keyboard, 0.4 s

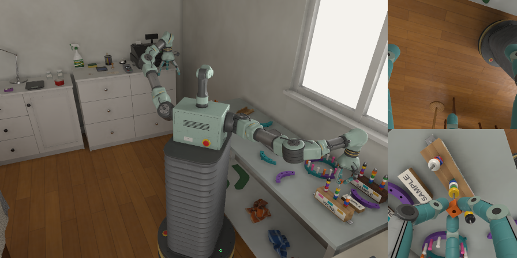R 724 864 1067, 0 100 0, -80 0 60, 16, tips 0 -14 147, 14 9 147, -15 9 146. L -173 646 1998, 0 100 0, 94 0 -34, 142, tips 0 82 147, 71 -41 147, -71 -41 147. Base. Camera 1044, 1 49 87, 100 -2 0

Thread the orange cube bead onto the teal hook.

R> f14 w2 x15
